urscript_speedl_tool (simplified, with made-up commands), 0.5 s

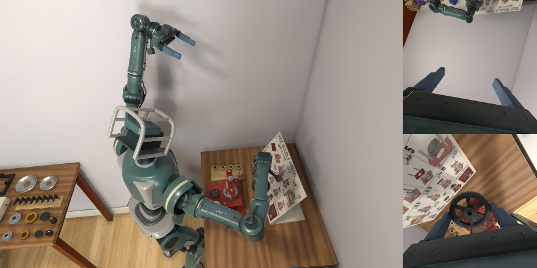R 174 1161 704, 1 100 0, -47 0 -88, 89. L -118 543 955, 82 39 -42, 42 10 90, 110. Base. Camera 2212, -8 73 67, 99 10 0

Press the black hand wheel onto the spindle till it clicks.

right: speedl(in_tool([-0.230, 0.014, -0.029, 0.00, 0.01, 0.00]), a=5)
right: rq_move(72)
left: speedl(in_tool([0.000, 0.000, 0.000, 0.00, 0.00, 0.00]), a=5)
left: rq_move(0)
set_base([0.000, 0.000, 0.000])
